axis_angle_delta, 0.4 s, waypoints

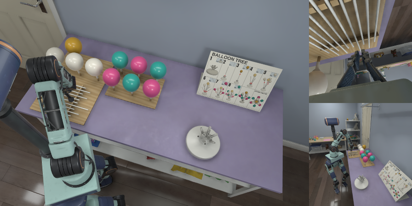R -86 520 88, -56 38 -74, -56 -83 0, 10. Base. Camera 244 -297 1225, 19 45 -87, 95 -31 5

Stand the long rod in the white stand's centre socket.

position: -1.9 1.5 -0.3; rotation: 0.30 -0.13 -0.94 0.6
